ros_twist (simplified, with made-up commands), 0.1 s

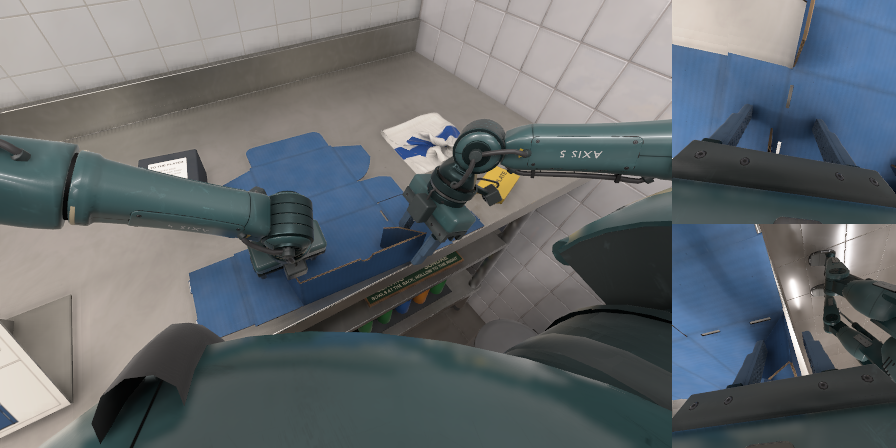R 338 -284 46, 1 33 -94, -100 1 0, 50. L 412 -75 17, 34 0 -94, 1 -100 0, 85. Base. Head -24 51. Camera 96 -30 509, 57 -26 -78, -41 -91 0

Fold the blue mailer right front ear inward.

right_twist: {linear: {x: 0.011, y: -0.058, z: 0.098}, angular: {x: 0.00, y: 0.00, z: 0.00}}
right_gripper: {position: 0.052}
left_twist: {linear: {x: 0.000, y: 0.000, z: 0.000}, angular: {x: 0.00, y: 0.00, z: 0.00}}
left_gripper: {position: 0.085}
cmd_vel: {linear: {x: 0.000, y: 0.000}, angular: {z: 0.00}}
head: {pan: 0.00, tilt: 0.00}
